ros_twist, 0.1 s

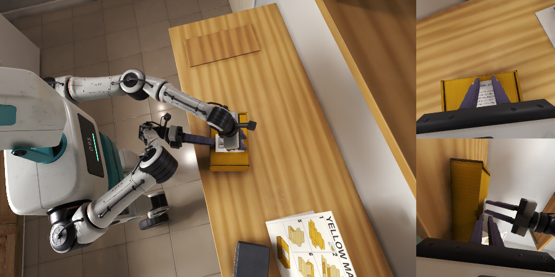R 516 -59 958, 88 -46 -14, 13 -7 99, 13. L 634 -104 951, 32 -12 -94, -34 -94 0, 34. Base. Camera 471 -348 1852, 4 32 -94, 94 -33 -8

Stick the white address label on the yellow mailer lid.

right_twist: {linear: {x: -0.133, y: -0.013, z: -0.009}, angular: {x: 0.22, y: 0.46, z: 0.39}}
right_gripper: {position: 0.013}
left_twist: {linear: {x: 0.000, y: 0.000, z: 0.000}, angular: {x: 0.00, y: 0.00, z: 0.00}}
left_gripper: {position: 0.034}
cmd_vel: {linear: {x: 0.000, y: 0.000}, angular: {z: 0.00}}
